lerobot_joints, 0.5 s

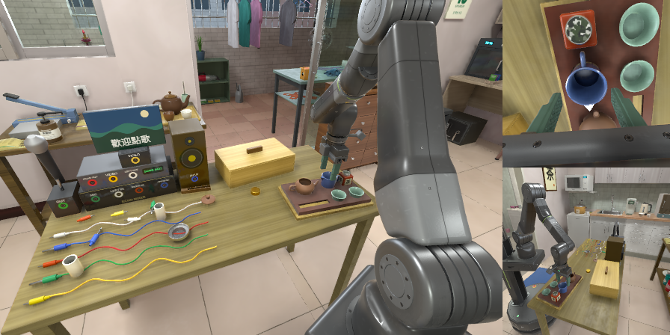R joints 35 47 83 1 50 -99, 458 -352 88, 1 1 -100, -89 45 0, 65. Torso joints 449. Base. Camera 71 342 574, 65 -54 -54, -63 -77 1
{"j1.pos": 34.8, "j2.pos": 46.8, "j3.pos": 82.5, "j4.pos": 1.1, "j5.pos": 50.4, "j6.pos": -98.9, "grip.pos": 59, "t1.pos": 449.4, "forward.pos": 0.0, "left.pos": 0.0, "turn_left.pos": 0.0}

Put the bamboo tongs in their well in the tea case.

{"j1.pos": 23.5, "j2.pos": 43.4, "j3.pos": 82.0, "j4.pos": 10.8, "j5.pos": 50.3, "j6.pos": -68.0, "grip.pos": 43, "t1.pos": 449.4, "forward.pos": 0.1, "left.pos": 0.0, "turn_left.pos": 0.0}
